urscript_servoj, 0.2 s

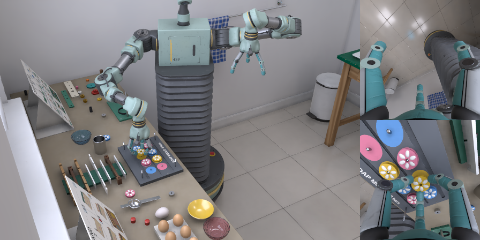R joints 73 32 -74 77 -143 113 -51, 583 -223 50, 0 0 -100, -57 -82 0, 36, tips 0 -24 146, 23 14 146, -23 14 146. L joints 124 58 -89 118 -111 138 -58, 359 289 354, 0 0 -100, 34 -94 0, 142, tips 0 82 147, 71 -41 147, -71 -41 147. Torso joints 326. Base. Camera 2019 -86 1200, -83 3 -56, 4 100 -1
servoj([1.2749, 0.5648, -1.2948, 1.3372, -2.4911, 1.9795, -0.8872]) # right
rq_move(191) # right
set_thumb([0.000, -0.024, 0.146]) # right
set_index([0.023, 0.014, 0.146]) # right
set_middle([-0.023, 0.014, 0.146]) # right
servoj([2.1725, 1.0206, -1.5510, 2.0562, -1.9377, 2.4009, -1.0097]) # left
rq_move(0) # left
set_thumb([0.000, 0.082, 0.147]) # left
set_index([0.071, -0.041, 0.147]) # left
set_middle([-0.071, -0.041, 0.147]) # left
set_torso([0.326])
set_base([0.000, 0.000, 0.0000])

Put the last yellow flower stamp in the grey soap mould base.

servoj([1.2711, 0.5632, -1.2945, 1.3322, -2.4915, 1.9746, -0.8881]) # right
rq_move(217) # right
set_thumb([0.000, -0.015, 0.143]) # right
set_index([0.013, 0.007, 0.142]) # right
set_middle([-0.013, 0.007, 0.142]) # right
set_base([0.000, 0.000, -0.0001])
